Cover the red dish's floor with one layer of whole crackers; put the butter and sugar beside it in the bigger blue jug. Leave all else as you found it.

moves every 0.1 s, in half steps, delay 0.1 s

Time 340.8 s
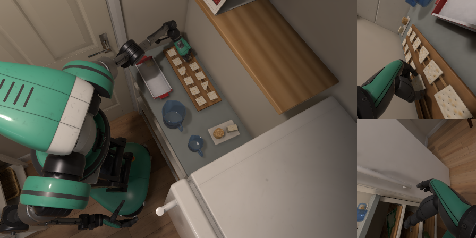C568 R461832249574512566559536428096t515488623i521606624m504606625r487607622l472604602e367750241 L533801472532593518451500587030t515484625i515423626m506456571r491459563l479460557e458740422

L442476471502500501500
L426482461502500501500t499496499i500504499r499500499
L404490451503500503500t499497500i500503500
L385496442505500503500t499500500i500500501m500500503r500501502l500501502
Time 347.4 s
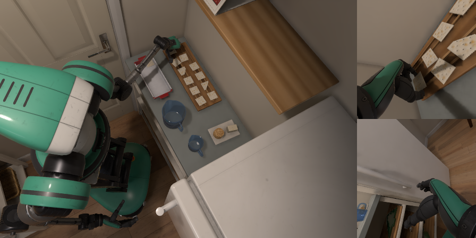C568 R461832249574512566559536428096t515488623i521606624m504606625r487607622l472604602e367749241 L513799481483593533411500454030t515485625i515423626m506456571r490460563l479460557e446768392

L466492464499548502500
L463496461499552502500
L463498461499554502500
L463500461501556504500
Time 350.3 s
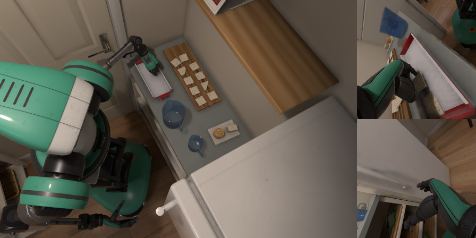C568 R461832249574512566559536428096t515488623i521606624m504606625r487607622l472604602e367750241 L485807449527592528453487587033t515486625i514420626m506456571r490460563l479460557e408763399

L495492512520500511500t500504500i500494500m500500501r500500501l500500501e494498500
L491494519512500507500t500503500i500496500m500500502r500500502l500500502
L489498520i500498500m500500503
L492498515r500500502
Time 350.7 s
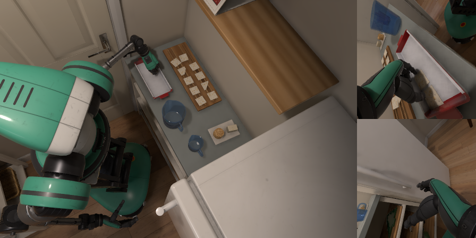C568 R461832249574512566559536428096t515488623i521606624m504606625r487607622l472604602e367750241 L484805452522590537454476586039t515490625i515416626m506456572r490460564l479460558e407763399

L496494507l500500501
L500484500i500501500
L503472497r500500501
L508462500499498498500
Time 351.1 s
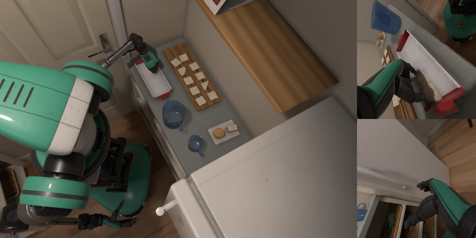C568 R461832249574512566559536428096t515488623i521606624m504606625r487607622l472604602e367750241 L483804453522590537454476586039t515490625i515416626m506456574r490460565l478460559e407762400

L530462510494492495500t500499500
L556466519492484494500
L578480523487478491500
L589492526486474489500
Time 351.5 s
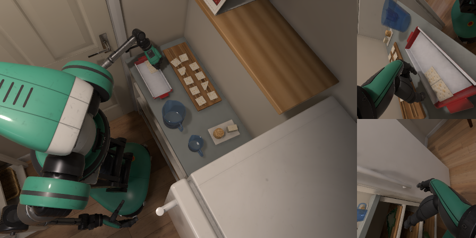C568 R461832249574512566559536428096t515488623i521606624m504606625r487607622l472604602e367750241 L491797455522591535447481583039t515490625i515416626m506456574r490460566l478460559e411761403

L593500527486472487500
L591500527486472489500
L586504525486474489500
L578510523488478489500
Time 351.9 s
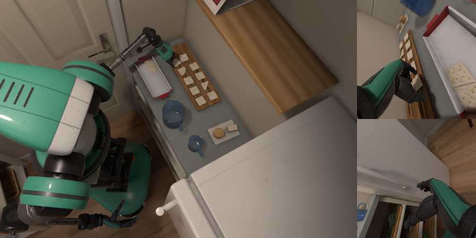C568 R461832249574512566559536428096t515488623i521606624m504606625r487607622l472604602e367750241 L511797461523593529430495572039t515490625i515416626m506456574r490460566l478460559e428761409

L553524516493484492500
L527532507
L509526502
hold
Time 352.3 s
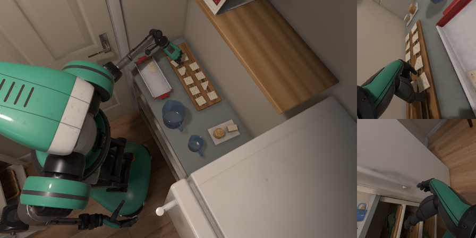C568 R461832249574512566559536428096t515488623i521606624m504606625r487607622l472604602e367750241 L518802463524593527425500567039t515490625i515416626m506456574r490460566l478460559e434760409

hold
hold
hold
L499514498500496500500t500496500i500503500
L499526498500494500500
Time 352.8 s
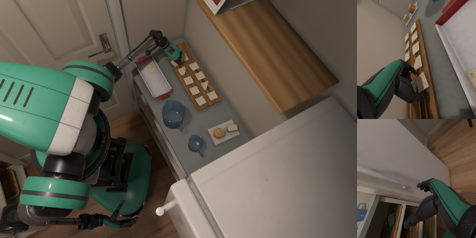C568 R461832249574512566559536428096t515488623i521606624m504606625r487607622l472604602e367750241 L518802463525593528425500567039t515490625i515416626m506456574r490460566l478460559e434760409

L499524496t500496500
Lt500496500i500505500
hold
Lt500496500i500506500
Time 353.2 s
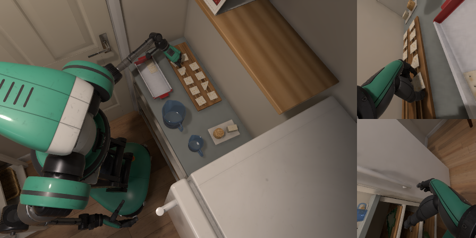C568 R461832249574512566559536428096t515488623i521606624m504606625r487607622l472604602e367750241 L518805463524593528424500565032t515485625i514421626m506456574r490460566l478460559e434761407

Lt501499499i501503499
L501500502t501498499i501504499m500500499r500500498l501500499
L501496502t501496499i501505499m500500498l501500498
L500490500t500496500i500504500m500500497r500500497e505502496
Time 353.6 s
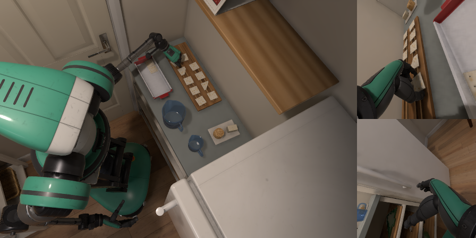C568 R461832249574512566559536428096t515488623i521606624m504606625r487607622l472604602e367750241 L518805463524593528424500565031t515485624i515423625m506456573r490460565l479460558e434761408

L499474498
L494460493500502500500
L470456475502508501500
L443466454503516503500
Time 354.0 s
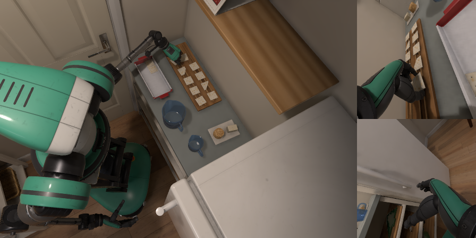C568 R461832249574512566559536428096t515488623i521606624m504606625r487607622l472604602e367750241 L516799461524593529425499566030t515485624i515423626m506456571r490460563l479460557e432762407

L423480437506522505500
L415488429506526507500
L412494426506528507500
L415500429504526507500
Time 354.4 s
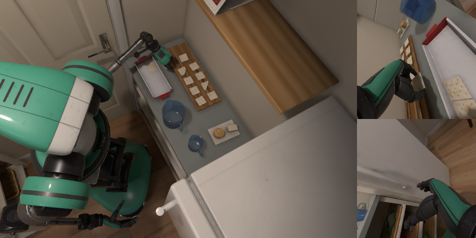C568 R461832249574512566559536428096t515488623i521606624m504606625r487607622l472604602e367750241 L502796450525592529435494576030t515485624i515423626m506456571r490460563l479460557e421764402

L433522443502522506500
L455542461501514504500
L478554481501508502500
L492548494
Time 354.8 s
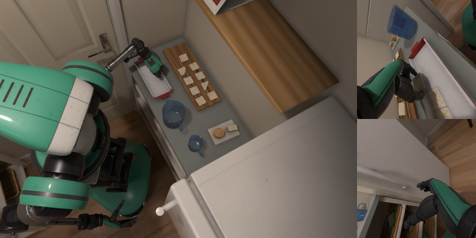C568 R461832249574512566559536428096t515488623i521606624m504606625r487607622l472604602e367750241 L490802439527592528446490583030t515485624i515423626m506456571r490460563l479460557e407765393

L499530498
L499512498498500501500
hold
hold
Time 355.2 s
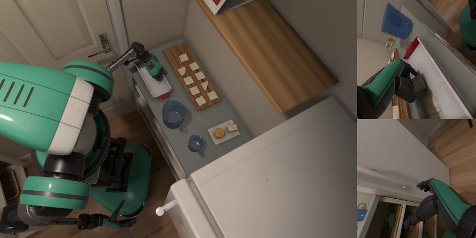C568 R461832249574512566559536428096t515488623i521606624m504606625r487607622l472604602e367750241 L490806439527593527446491584030t515485624i515423626m506456571r490460563l479460557e407766392

hold
L500502500500498500500t500498500i501503500l500500499
L500506500t500499500i500501500l500500499
L499506498500498500500t500501500i500499500l500500501
L498502501t500501500i500498500l500500501e504504493
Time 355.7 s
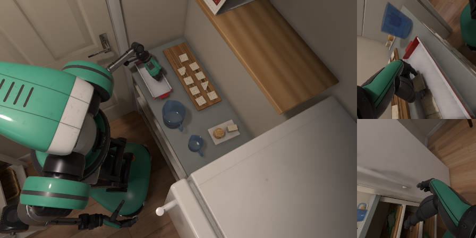C568 R461832249574512566559536428096t515488623i521606624m504606625r487607622l472604602e367750241 L490807439526593527445491583031t515485624i515422626m506456571r490460563l479460556e407766392

L497498505t500502500i500498500
L495498512t500503500i500497500
L494498516t500504500i500495500m500500501r500500501
L494498514i500496500m500500502r500500502l500500501
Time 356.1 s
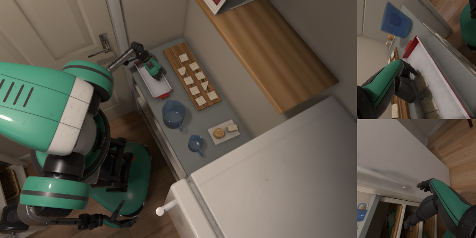C568 R461832249574512566559536428096t515488623i521606624m504606625r487607622l472604602e367750241 L489807441526593528445491583036t515488624i515418626m506456571r490460563l479460557e408766392

L496492507i500498500
L500486500m500500502r500500502l500500501
L501470498l500500501
L504458501501496502500
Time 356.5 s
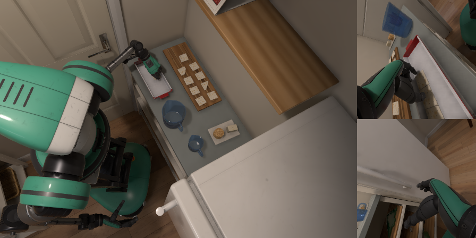C568 R461832249574512566559536428096t515488623i521606624m504606625r487607622l472604602e367750241 L489805442526593527445491583039t515490624i515416626m506456573r490460565l478460559e408766393

L514452511501482504500m500500501
L526458517501468504500
L534472523500456506500
L539488526500448508500
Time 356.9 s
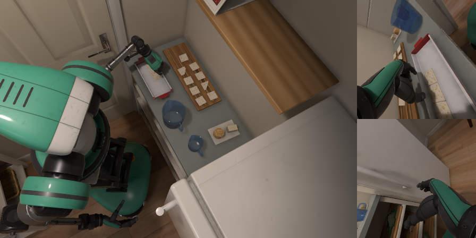C568 R461832249574512566559536428096t515488623i521606624m504606625r487607622l472604602e367750241 L492796444520593531434489574039t515490624i515416626m506456574r490460566l478460559e409765394

L542494529500446508500
L542496529502446508500e546510499
L542496529502446508500e550510500
L542496529503446510500e553508503
